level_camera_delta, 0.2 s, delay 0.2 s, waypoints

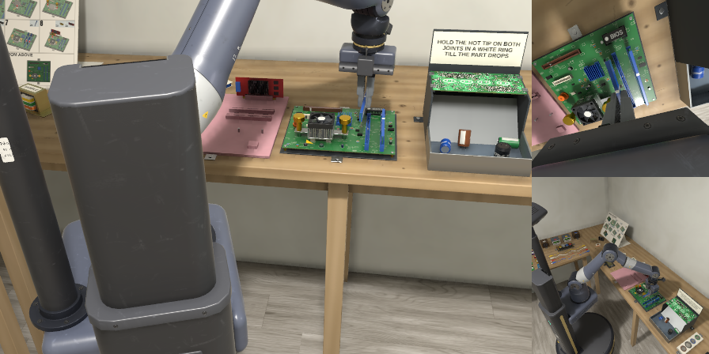R 194 575 1152, 0 100 0, 97 0 -26, 5. Base. Camera 1469, -2 55 83, 100 3 0

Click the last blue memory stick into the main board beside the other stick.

R510523496500491500495 B500499500
